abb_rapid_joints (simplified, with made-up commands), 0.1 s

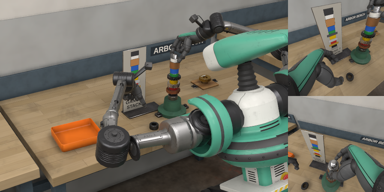R joints 130 44 -75 113 -98 75 -93, 550 -7 256, 3 50 -87, 100 -4 0, 23, tips 16 21 125, 15 74 125, 6 43 74, -10 40 66, -22 39 60. L joints 142 88 -107 129 102 -53 40, 498 193 134, -9 -49 -87, -98 19 -1, 51, tips 15 -14 124, 24 -79 125, 6 -79 125, -10 -40 66, -21 -39 59. Torso joints 75. Base. Camera -769 1017 957, 74 -49 -47, -54 -84 2
T_ROB_R: MoveAbsJ [129.5,43.5,-74.9,113.0,-98.4,74.8,-93.3], v10, fine, tool0;
T_ROB_R: g_MoveTo 22.9;
T_ROB_R: Set_thumb [15.6,20.6,124.5];
T_ROB_R: Set_index [15.2,73.6,125.3];
T_ROB_R: Set_middle [6.1,43.5,73.9];
T_ROB_R: Set_ring [-10.0,40.5,66.2];
T_ROB_R: Set_little [-21.6,39.1,59.7];
T_ROB_L: MoveAbsJ [142.4,88.2,-106.9,129.0,101.8,-53.1,39.6], v10, fine, tool0;
T_ROB_L: g_MoveTo 50.6;
T_ROB_L: Set_thumb [15.3,-13.7,124.1];
T_ROB_L: Set_index [23.5,-79.3,125.3];
T_ROB_L: Set_middle [6.5,-79.4,125.2];
T_ROB_L: Set_ring [-9.6,-40.5,65.6];
T_ROB_L: Set_little [-21.3,-39.1,59.2];
Set_torso [75.2];
Set_base [0.0,0.0,0.0];

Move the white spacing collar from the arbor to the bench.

T_ROB_R: MoveAbsJ [129.4,42.9,-75.0,112.9,-98.8,74.7,-92.8], v40, fine, tool0;
T_ROB_R: g_MoveTo 16.2;
T_ROB_R: Set_thumb [15.5,23.6,124.5];
T_ROB_R: Set_index [15.3,67.2,125.3];
T_ROB_R: Set_middle [6.9,43.5,74.1];
T_ROB_R: Set_ring [-10.1,40.8,66.3];
T_ROB_R: Set_little [-21.4,39.1,59.7];
T_ROB_L: MoveAbsJ [142.3,88.2,-106.9,128.9,101.8,-53.1,39.6], v10, fine, tool0;
T_ROB_L: g_MoveTo 50.3;
T_ROB_L: Set_thumb [15.3,-14.3,124.1];
T_ROB_L: Set_index [23.2,-79.2,125.3];
T_ROB_L: Set_middle [6.5,-79.3,125.2];
T_ROB_L: Set_ring [-9.7,-40.1,66.0];
T_ROB_L: Set_little [-20.9,-38.9,59.1];
Set_base [0.1,-0.1,0.0];
